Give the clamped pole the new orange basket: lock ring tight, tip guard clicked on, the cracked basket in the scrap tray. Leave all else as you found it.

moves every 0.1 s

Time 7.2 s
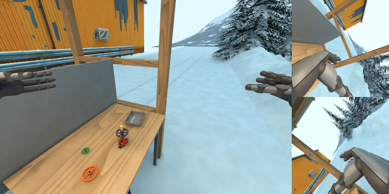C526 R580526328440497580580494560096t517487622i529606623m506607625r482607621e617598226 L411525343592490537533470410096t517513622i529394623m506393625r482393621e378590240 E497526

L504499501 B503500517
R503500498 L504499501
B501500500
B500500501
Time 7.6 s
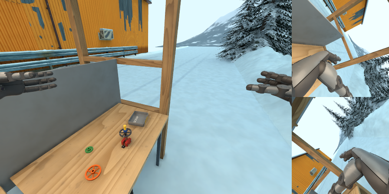C526 R580526328440496580580494560096t517487622i529606623m506607625r482607621e616598226 L412524343593490537533471410096t517513622i529394623m506393625r482393621e378590241 E497526

R500500500 B501500504
B501500506
B501500508
B501500510
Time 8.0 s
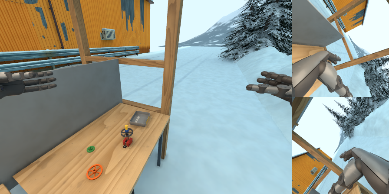C526 R580526328440497580580494560096t517487622i529606623m506607625r482607621e616599225 L412524343593490537533470410096t517513622i529394623m506393625r482393621e378590241 E497526

L500500499 B502500511
B503500512
B503500512
B502500513
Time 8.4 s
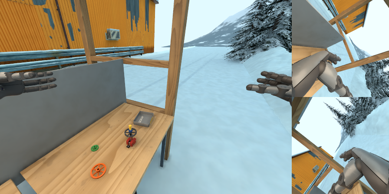C526 R580526328440497580580494560096t517487622i529606623m506607625r482607621e616599225 L412524343592490537533470410096t517513622i529394623m506393625r482393621e378590241 E497526

B502500514
B503500516
B503500516
B503500517
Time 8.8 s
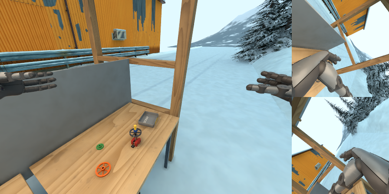C526 R580526328440496580580494560096t517487622i529606623m506607625r482607621e616599225 L412524343593490537533470410096t517513622i529394623m506393625r482393621e378590241 E497526

B503500517
B504500518
B503500518
B503500518
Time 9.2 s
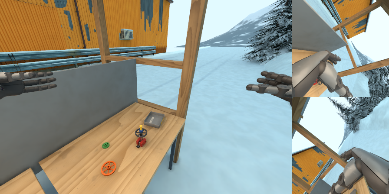C526 R580526328440497580580494560096t517487622i529606623m506607625r482607621e616599224 L412525343593490537533470410096t517513622i529394623m506393625r482393621e378590241 E497526

B503500517
B504500517
B503500517
B503500517
